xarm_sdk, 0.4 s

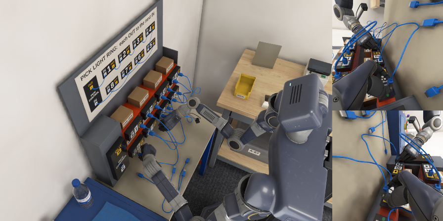R 618 -150 108, 71 0 -70, -2 100 -2, 0, tips 23 39 122, 15 63 126, 6 45 62, -10 43 56, -22 42 51. L 621 67 107, 71 0 -71, 0 100 0, 4, tips 15 -34 124, 16 -59 125, 7 -46 63, -10 -43 55, -22 -42 51. Base. Camera 194 637 1280, 30 -58 -76, -89 -46 1
right.set_servo_cartesian([618.0, -149.8, 107.5, -178.5, 45.3, -177.8])
right.set_gripper_position(0)
right.move_thumb(22.8, 39.2, 122.3)
right.move_index(15.2, 63.3, 125.9)
right.move_middle(6.5, 44.9, 62.2)
right.move_ring(-10.1, 42.6, 55.8)
right.move_little(-22.0, 42.0, 50.8)
left.set_servo_cartesian([620.8, 66.9, 107.3, -179.8, 45.0, 180.0])
left.set_gripper_position(34)
left.move_thumb(15.0, -33.7, 123.5)
left.move_index(15.8, -59.5, 124.6)
left.move_middle(6.6, -45.6, 62.7)
left.move_ring(-9.8, -43.3, 55.4)
left.move_little(-21.7, -41.6, 50.7)
base.move(0.0, 0.0, 0.0)

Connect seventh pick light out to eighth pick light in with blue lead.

right.set_servo_cartesian([630.8, -152.5, 106.9, -169.8, 45.6, -161.6])
right.move_thumb(22.3, 53.4, 116.6)
right.move_index(18.2, 47.0, 120.8)
right.move_middle(6.4, 45.0, 62.2)
right.move_ring(-10.7, 42.1, 56.2)
right.move_little(-21.6, 42.0, 50.8)
left.set_servo_cartesian([620.9, 66.9, 107.4, -179.8, 44.9, 180.0])
left.set_gripper_position(0)
left.move_thumb(17.1, -46.8, 119.5)
left.move_index(18.3, -47.1, 120.3)
left.move_middle(6.6, -45.6, 62.8)
left.move_ring(-10.2, -43.6, 55.6)
left.move_little(-22.1, -41.4, 51.2)
base.move(-0.2, 0.1, 0.0)
